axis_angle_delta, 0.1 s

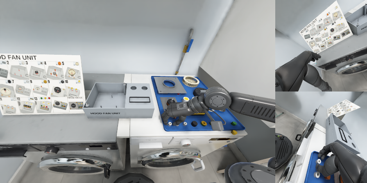R 300 -284 26, 0 0 -100, 55 84 0, 22, tips 15 28 124, 24 66 125, 6 65 125, -10 40 66, -22 39 59. L 330 421 205, 0 0 -100, -100 9 0, 96, tips 15 12 123, 21 -106 124, 4 -106 125, -13 -107 122, -28 -104 102. Base. Head -20 35. Camera 141 -30 444, 69 -28 -67, -34 -94 5

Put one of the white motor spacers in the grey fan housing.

right position: 0.0 0.0 -0.6; rotation: -0.52 -0.85 0.08 0.1; gripper: 1.4; thumb: 0.0 0.4 0.1; index: 0.0 -0.5 0.1; middle: 0.0 -0.5 0.0; ring: 0.0 0.0 0.0; little: 0.0 0.0 0.0
left position: 0.0 0.0 0.0; rotation: -0.37 0.93 0.05 0.1
base: 0.0 0.0 0.0
